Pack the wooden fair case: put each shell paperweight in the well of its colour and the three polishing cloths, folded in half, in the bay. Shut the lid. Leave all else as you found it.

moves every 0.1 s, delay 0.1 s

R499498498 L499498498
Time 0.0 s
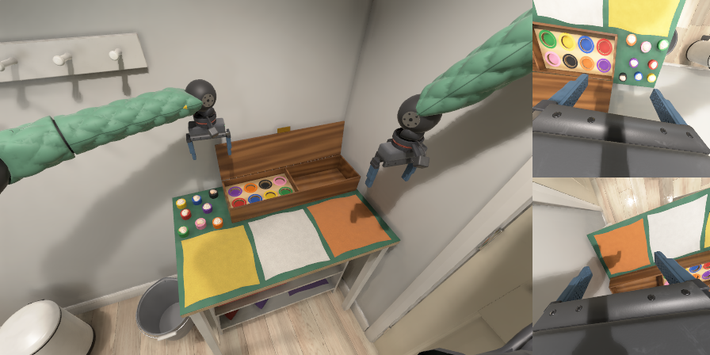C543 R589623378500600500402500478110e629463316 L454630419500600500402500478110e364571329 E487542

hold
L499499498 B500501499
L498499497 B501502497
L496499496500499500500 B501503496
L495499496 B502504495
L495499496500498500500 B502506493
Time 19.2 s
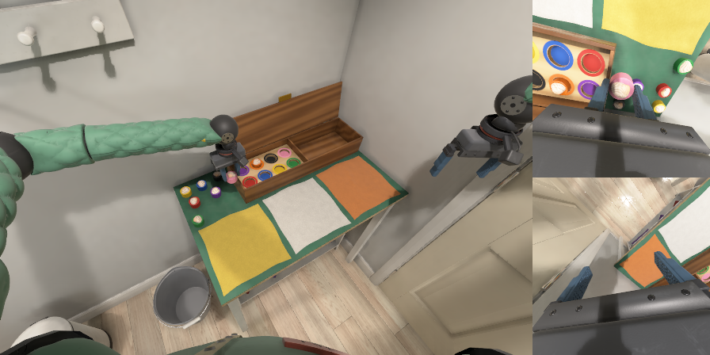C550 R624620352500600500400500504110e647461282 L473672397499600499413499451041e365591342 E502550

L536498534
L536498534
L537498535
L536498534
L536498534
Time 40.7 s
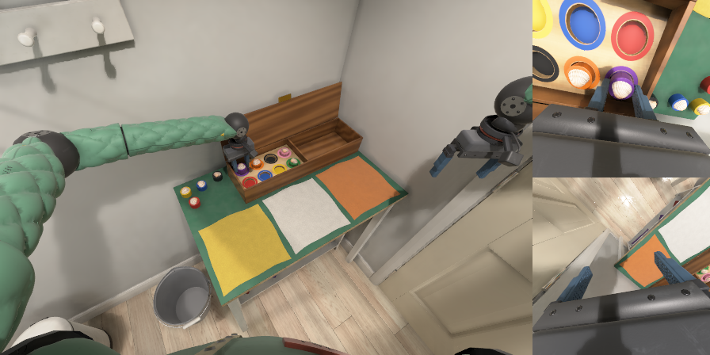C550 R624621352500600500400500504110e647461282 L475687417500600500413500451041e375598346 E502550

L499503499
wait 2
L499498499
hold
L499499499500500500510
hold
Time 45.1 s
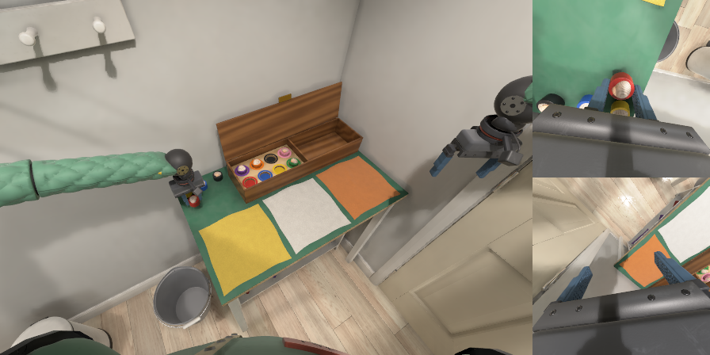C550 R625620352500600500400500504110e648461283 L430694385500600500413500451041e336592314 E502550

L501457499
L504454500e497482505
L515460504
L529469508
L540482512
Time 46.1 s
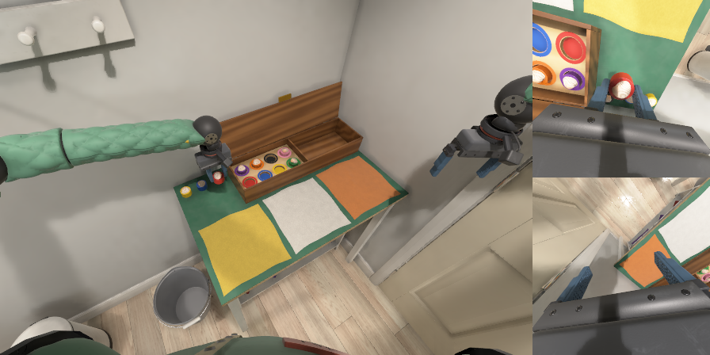C550 R624620352500600500400500504110e648461282 L461672394500600499413500451041e353590333 E502550

L546498513
L544499513
L536506510
L527512508
L514518504
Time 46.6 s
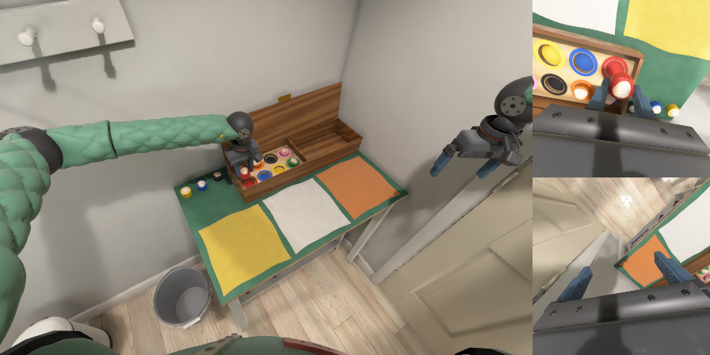C550 R624621352500600500400500504110e647461282 L482675401500600499413499451041e371594345 E502550

L506522501
L501520499
L499515499
L499507499
L500501499
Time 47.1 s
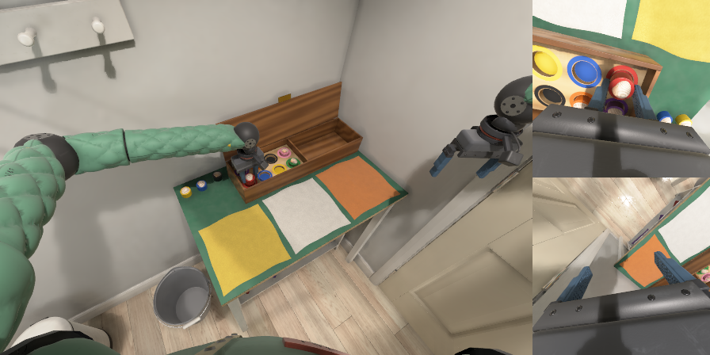C550 R624621352500600500400500504110e647461282 L484685401500600499413500451041e375599345 E502550

hold
hold
hold
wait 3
L499498499
hold
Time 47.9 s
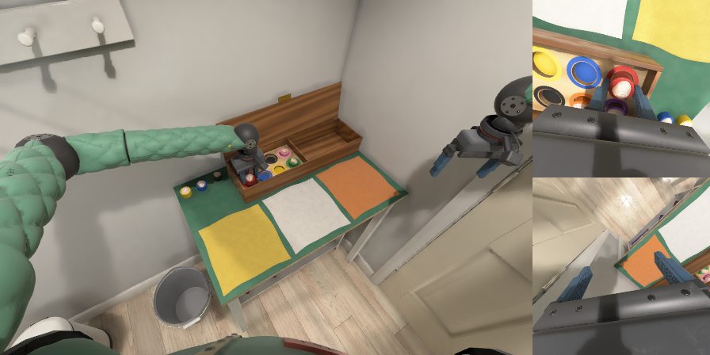C550 R624621352500600500400500504110e647461282 L484684401500600500413500451041e375599345 E502550

hold
L498500499
L497501498
L498504498
L499506499
L499506499
L499504499
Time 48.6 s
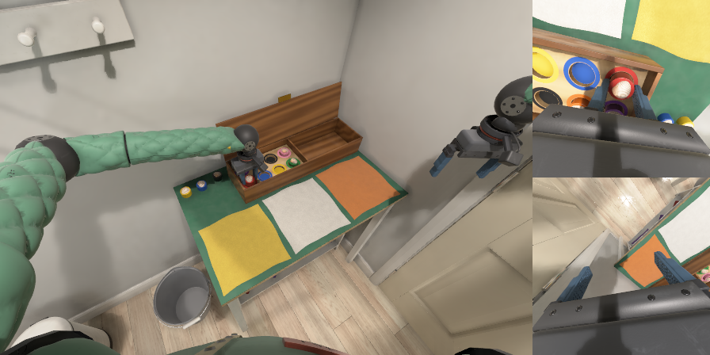C550 R624621352500600500400500504110e647461282 L484687401500600500413500451041e375600345 E502550

hold
hold
hold
L499499499501500500510
hold
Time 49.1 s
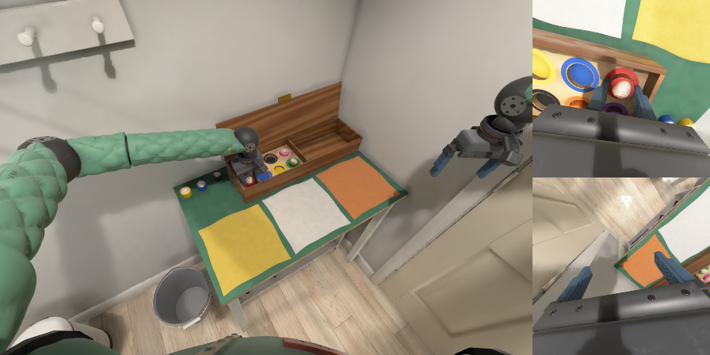C550 R624621352500600500400500504110e647461282 L484688401500600500413500451041e375600345 E502550

hold
hold
L499495499
L499488499
L496479498
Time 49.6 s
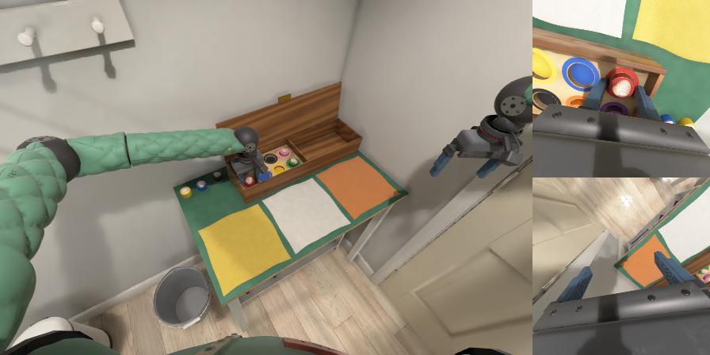C550 R624621352500600500400500504110e647461282 L484686401500600500413500451051e374600345 E502550

L490470498
L477472498
L460484497
L450495496
L448498496
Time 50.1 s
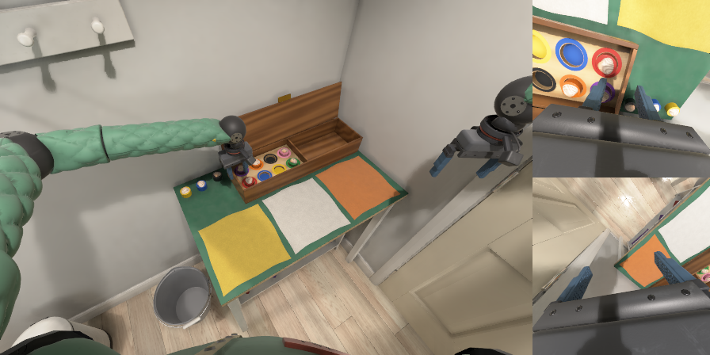C550 R624621352500600500400500504110e647461282 L468676400500600501413500451051e361593339 E502550

L449499496
L450499496
L449499496
L448499496
L448500496e476489478
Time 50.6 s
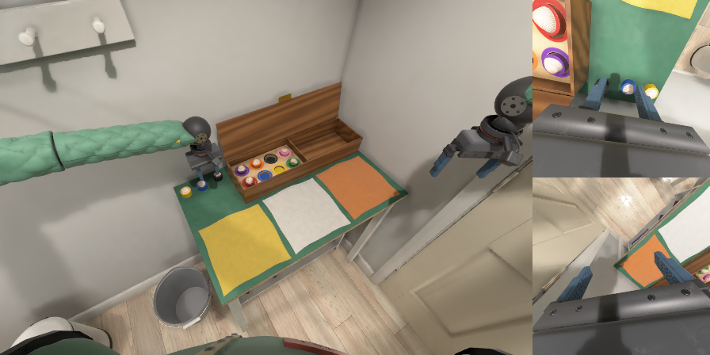C550 R625621352500600500400500504110e648461283 L441676399500600501413500451051e343588324 E502550

L448501496
L455506496
L464515496
L477522498
L488527499
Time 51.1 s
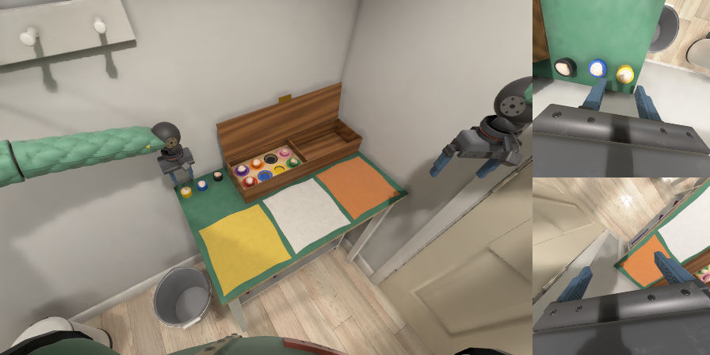C550 R625621352500600500400500504110e648461283 L420683398500600500413501451051e334585314 E502550

L496530499
L499530500
L500527498
L501521498
L500512499
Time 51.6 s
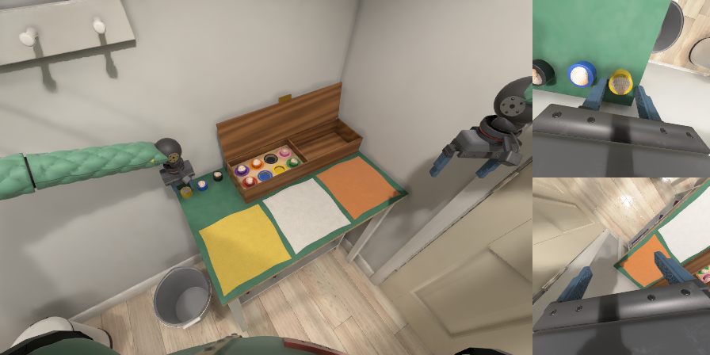C550 R625621352500600500400500504110e648461283 L419699397500600500413500451051e337592314 E502550

L500504499
hold
hold
hold
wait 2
L501499500
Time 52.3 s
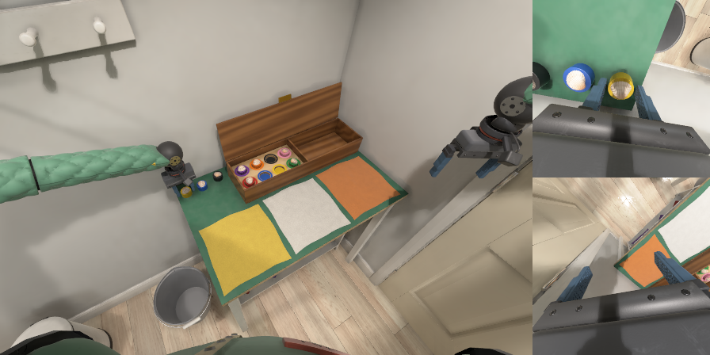C550 R625621352500600500400500504110e648461283 L419700398500600500413500451051e337593315 E502550

hold
hold
hold
L500498499500500500484
hold
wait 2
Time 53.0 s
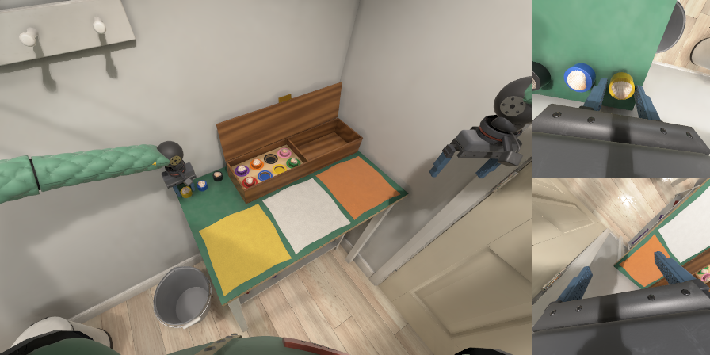C550 R625621352500600500400500504110e648461283 L419700398500600500413500451041e338593315 E502550

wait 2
L500495499
L500488499
L500477499
L500466498e497486503
L501456499
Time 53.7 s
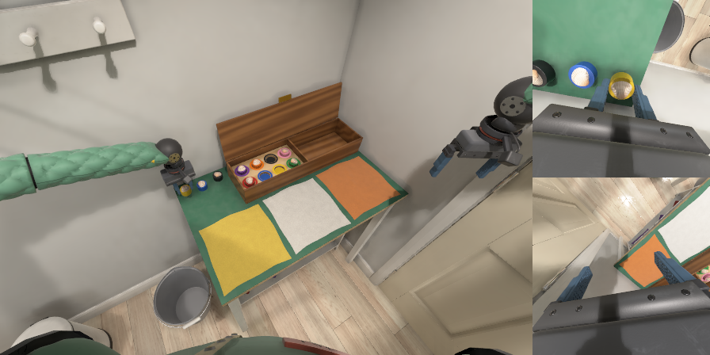C550 R625621352500600500400500504110e648461283 L419694398500600500413500451041e335589314 E502550

L503450500
L513456502
L530468506
L543482509
L549492510
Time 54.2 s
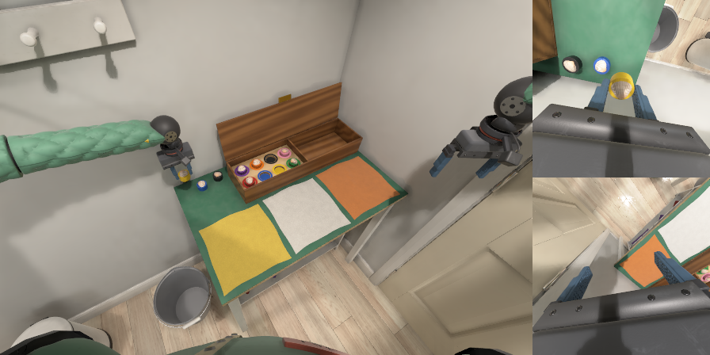C550 R625621353500600500400500504110e648461284 L428673400500600500413500451041e338584320 E502550

L552497511
L551498511e537509535
L550498510
L550498509
L550499509
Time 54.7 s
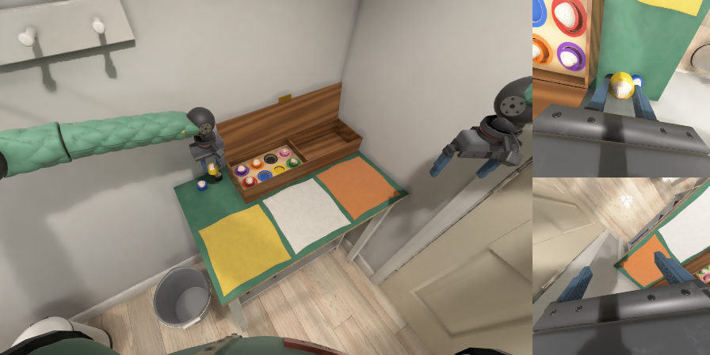C550 R624621352500600500400500504110e648461282 L455672406500600500413500451041e356589336 E502550

L549498510
L550498510
L549498510
L550498511
L548498511
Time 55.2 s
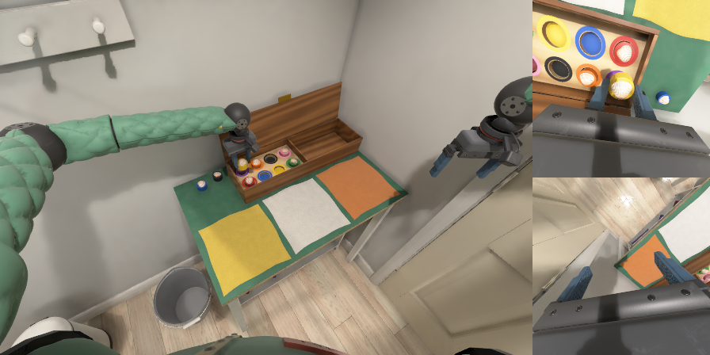C550 R624621352500600500400500504110e647461282 L483672411500600500413500451041e378593349 E502550

L550498510
L548498510
L545501509
L537506507
L525514505
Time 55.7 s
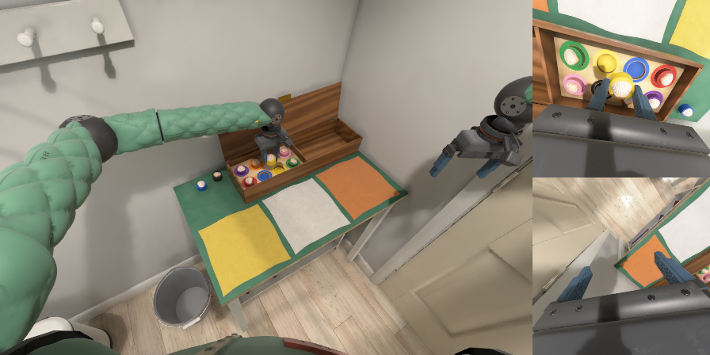C550 R624621352500600500400500504110e646461282 L509673417500600500413500451041e400596358 E502550

L514521502
L505523500
L500519499
L499513499
hold
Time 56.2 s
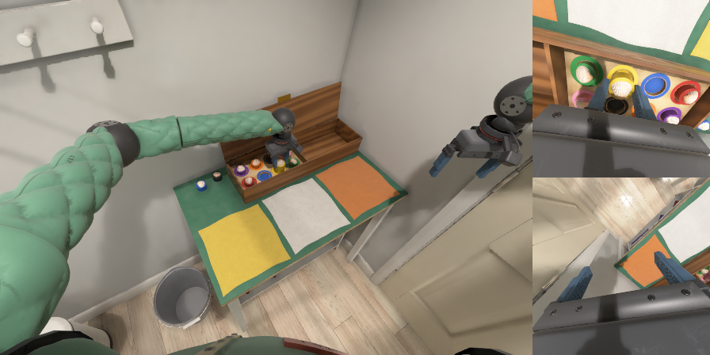C550 R624621352500600500400500504110e646460282 L514684418500600500413500451041e406601358 E502550

hold
hold
hold
hold
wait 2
L498499499
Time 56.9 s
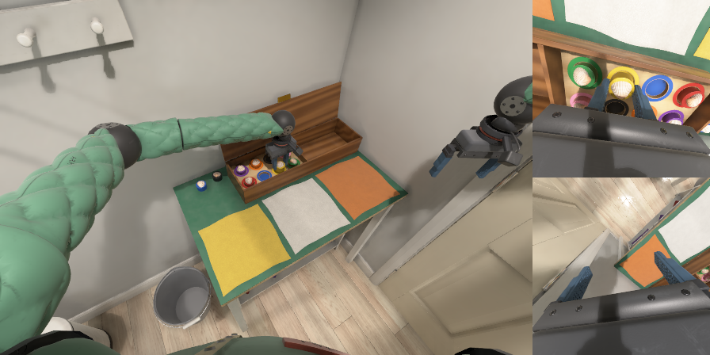C550 R624621352500600500400500504110e646460282 L515685418500600500413500451041e406601358 E502550

hold
L498498498
hold
L499498499
hold
L499499499
L498501498
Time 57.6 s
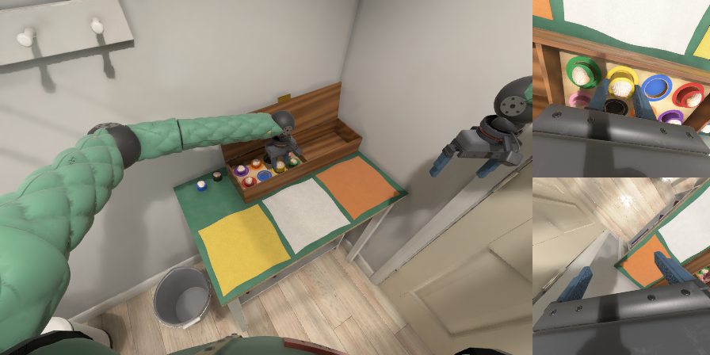C550 R624621352500600500400500504110e646460282 L514685418500600500413500451041e406601358 E502550

L498504498
L499506498
L499505499
L499503499
L499501499
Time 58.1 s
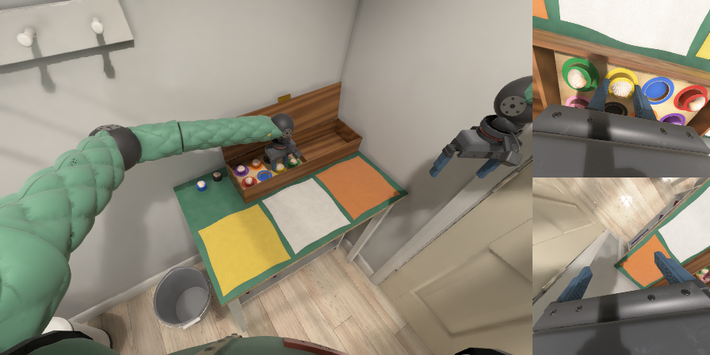C550 R624621352500600500400500504110e646460282 L514688418500600500413500451041e406602357 E502550

hold
hold
hold
L499498499500500500510
hold
hold
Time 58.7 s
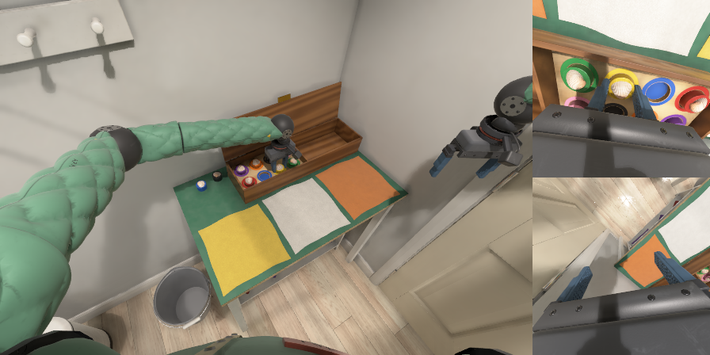C550 R624621352500600500400500504110e646460282 L514688418500600500413500451051e406602357 E502550

hold
L499494499
L499487499
L495478498
L489470497
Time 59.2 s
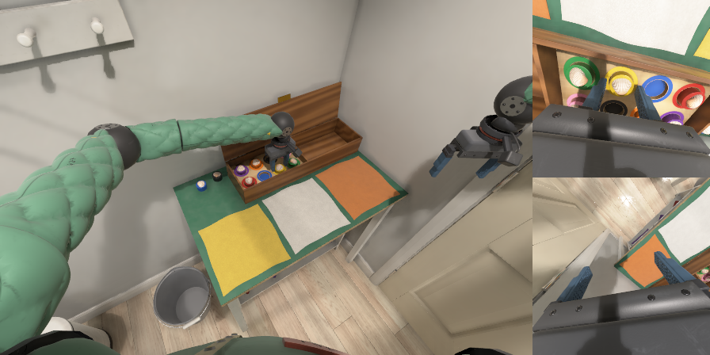C550 R624621352500600500400500504110e646460282 L513684418500600500413500451051e404600357 E502550

L475472496
L459485493
L448495491
L445499490
L445499490
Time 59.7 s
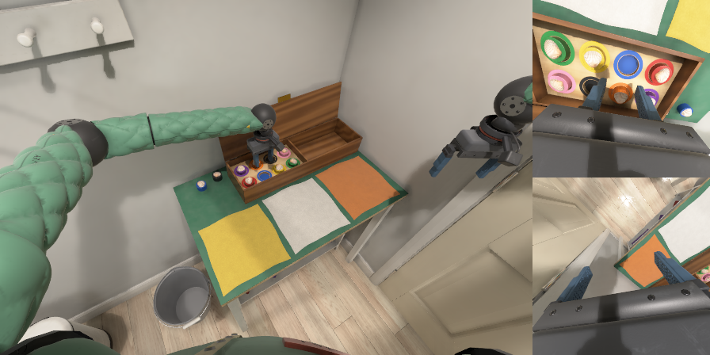C550 R624621352500600500400500504110e647460282 L492676415500600501413500451051e384595352 E502550

L448499491
L448499491
L447499491
L446499491
L446499490
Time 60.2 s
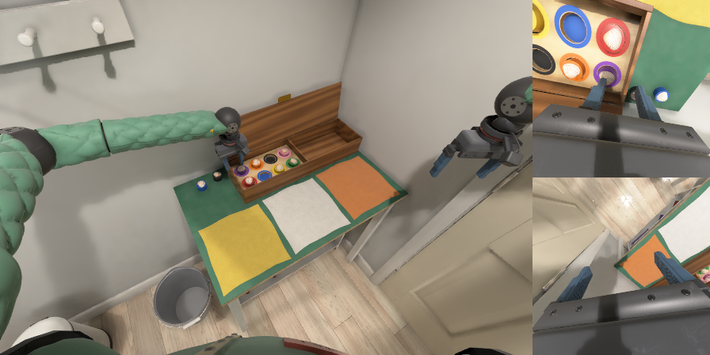C550 R624621352500600500400500504110e647461282 L463676410500600500413500451051e362591340 E502550

L447499491
L445499491
L451504492
L460512493
L473521494
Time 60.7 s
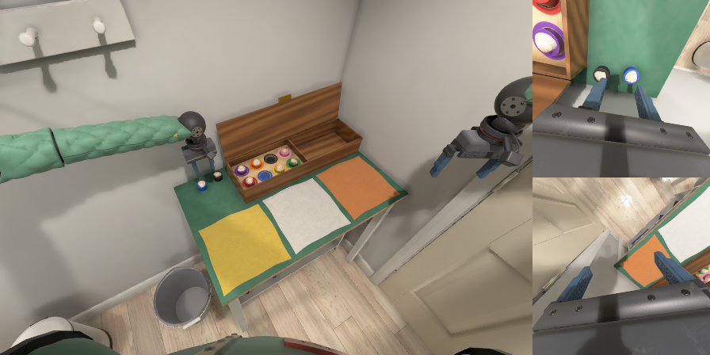C550 R625621352500600500400500504110e648461283 L438679407500600500413500451051e346588326 E502550

L485528497
L494532499
L499533499
L500529498e512513507
L500522498
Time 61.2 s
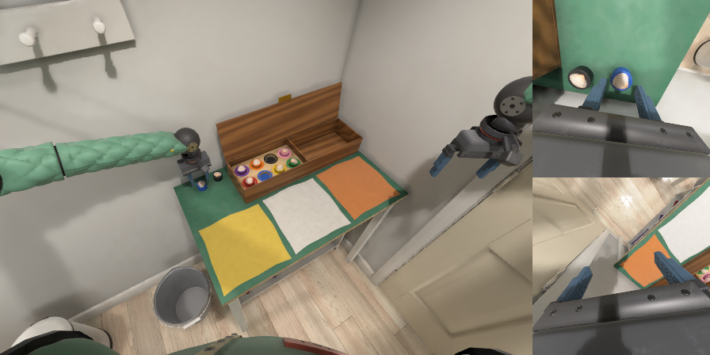C550 R625621352500600500400500504110e648461283 L433696406500600500413500451051e347594325 E502550

L499512499
L500505499
hold
L500498499
hold
hold
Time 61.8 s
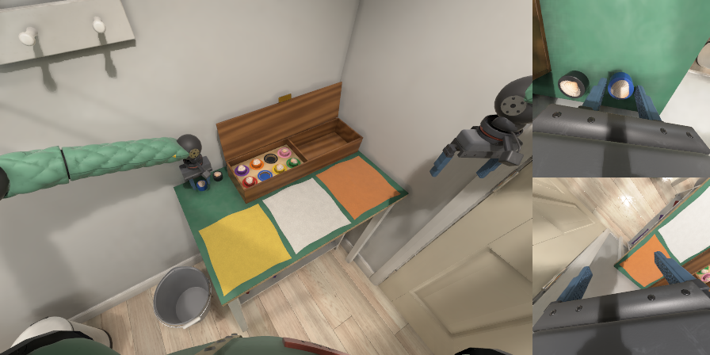C550 R625620352500600500400500504110e648461283 L433700406500600500413500451051e348596325 E502550

hold
hold
L500499499
L501499499
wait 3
L500499499500500500484
hold
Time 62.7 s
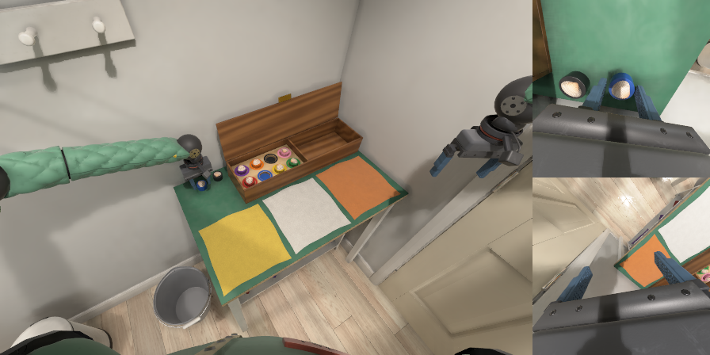C550 R625620352500600500400500504110e648461283 L434700406500600500413500451049e348596326 E502550

hold
L499498499
L499494499
L500487499
L500476499
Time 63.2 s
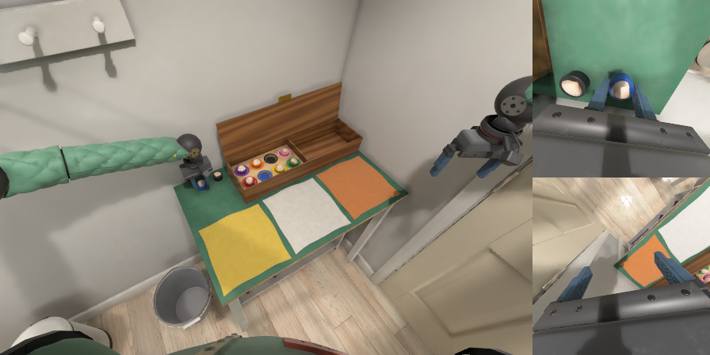C550 R625620352500600500400500504110e648461282 L434697406500600500413500451041e347595325 E502550

L500465499
L501456499
L503450499
L515457497
L532469496
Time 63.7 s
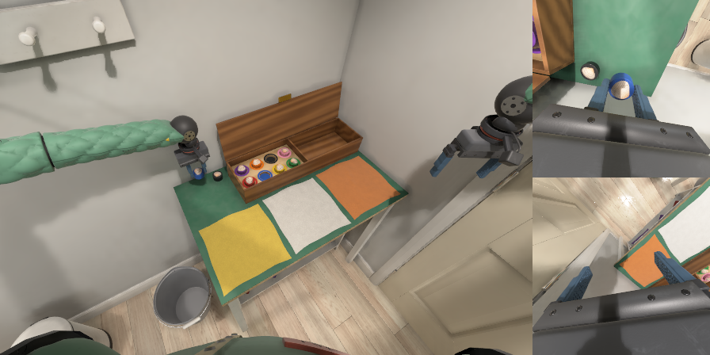C550 R625620352500600500400500504110e648461283 L437676406500600501413500451041e344586325 E502550

L545484494
L552492495e532507528
L553497497e536508529
L553498501e539510529
L551499504e541511528
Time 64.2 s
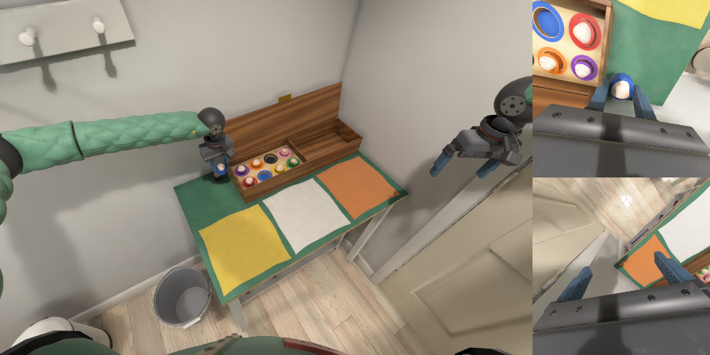C550 R624621352500600500400500504110e648461283 L464672404500600500413500451041e359589338 E502550

L550499506e543511527
L552498507e546510527
L551498508e547509525
L547501508e546509522
L539506507
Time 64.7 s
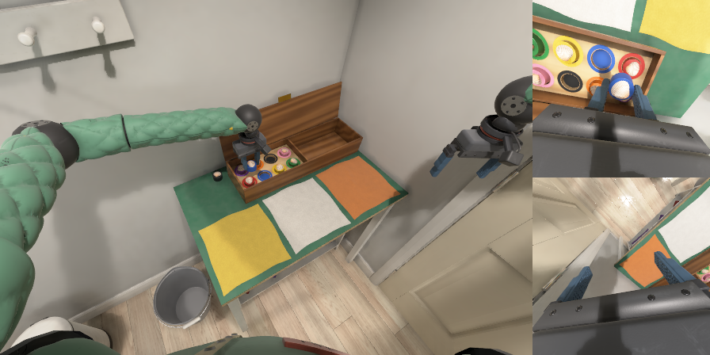C550 R624621352500600500400500504110e647461282 L491672408500600500413499451041e381593351 E502550

L528513504
L514520501
L505523500
L501520499
L499512499
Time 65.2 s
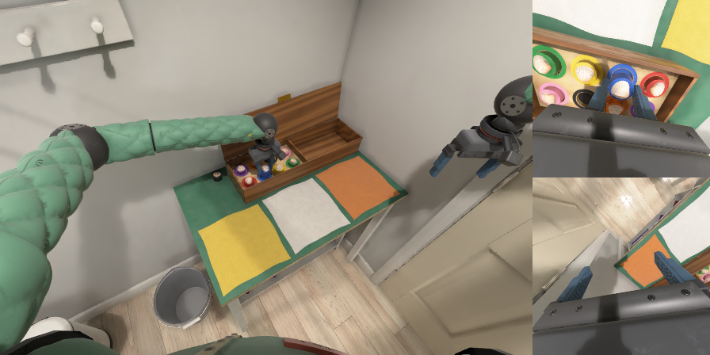C550 R624621352500600500400500504110e647460282 L499683410500600500413500451041e390599353 E502550

hold
hold
L500498499
hold
hold
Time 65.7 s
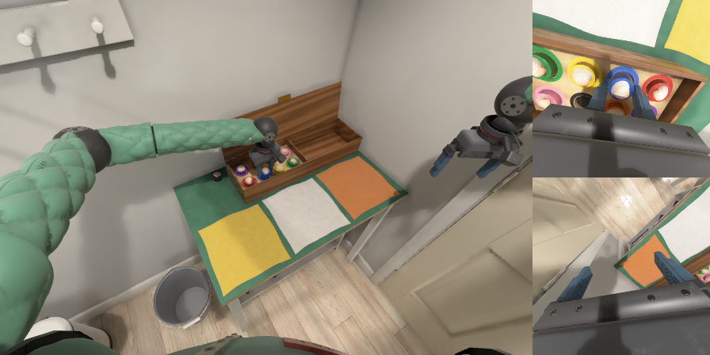C550 R624621352500600500400500504110e647461282 L499684410500600500413500451041e390600353 E502550

hold
hold
hold
L498499499
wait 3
L499499498
L498500498
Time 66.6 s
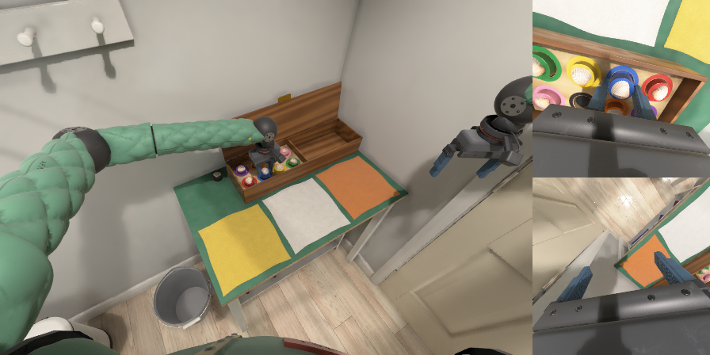C550 R624621352500600500400500504110e647461282 L499685410500600500413500451041e390600352 E502550

L498503498
L499506498
L499506499
L499504499
hold
